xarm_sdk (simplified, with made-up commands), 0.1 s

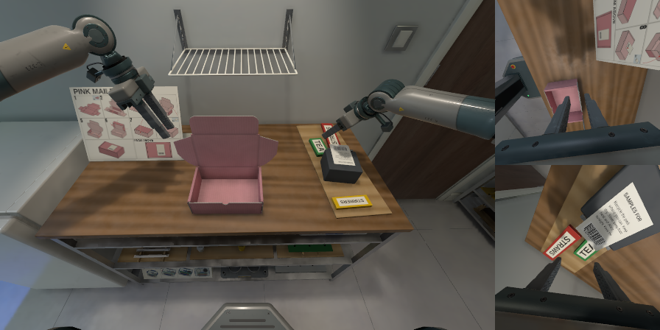R 776 -357 124, 52 13 -85, -51 84 -19, 80. L 616 250 247, 0 -31 -95, 100 0 0, 36. Base. Head 0 47. Camera 136 0 605, 68 0 -73, 0 -100 0
right.set_servo_cartesian([776.1, -356.6, 123.9, -167.6, 30.0, -142.2])
right.set_gripper_position(533)
left.set_servo_cartesian([616.0, 249.6, 246.7, 179.9, 17.9, 89.9])
left.set_gripper_position(237)
base.move(0.0, 0.0, 0.0)
head.move(0.0, 47.0)

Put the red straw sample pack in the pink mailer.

right.set_servo_cartesian([828.7, -389.4, 120.4, -176.4, 34.1, -172.4])
left.set_servo_cartesian([616.0, 249.6, 246.6, 179.8, 17.9, 89.8])
